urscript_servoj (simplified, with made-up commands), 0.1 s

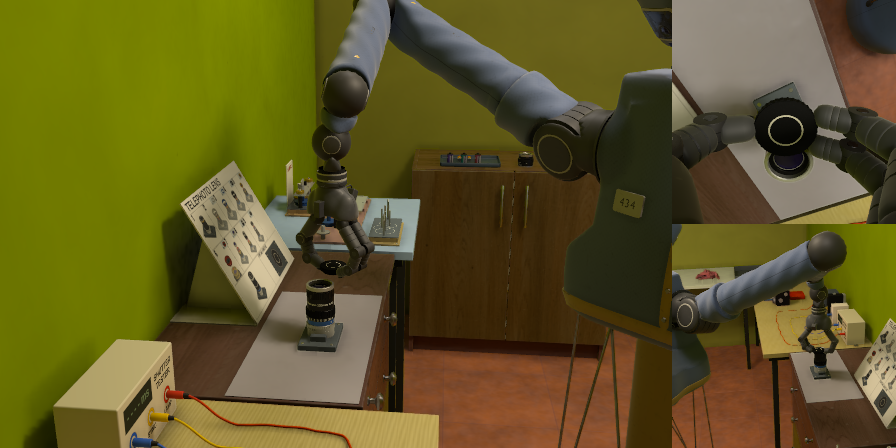R joints -16 120 12 132 -66 16 37, 509 -479 132, 0 0 -100, -28 96 0, 46, tips 0 -35 160, 15 34 161, -15 34 162. Torso joints 576. Base. Camera 1377 703 670, -57 -77 -29, -80 60 -1
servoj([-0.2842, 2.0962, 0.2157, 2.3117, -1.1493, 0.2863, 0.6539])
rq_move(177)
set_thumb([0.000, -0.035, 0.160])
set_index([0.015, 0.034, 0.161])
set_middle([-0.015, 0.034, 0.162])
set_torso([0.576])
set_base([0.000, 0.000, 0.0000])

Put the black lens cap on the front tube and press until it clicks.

servoj([-0.3678, 2.1537, 0.2810, 2.2639, -1.1047, 0.3109, 0.6776])
rq_move(202)
set_thumb([0.000, -0.032, 0.160])
set_index([0.015, 0.031, 0.161])
set_middle([-0.015, 0.032, 0.161])
set_base([0.000, 0.000, -0.0004])
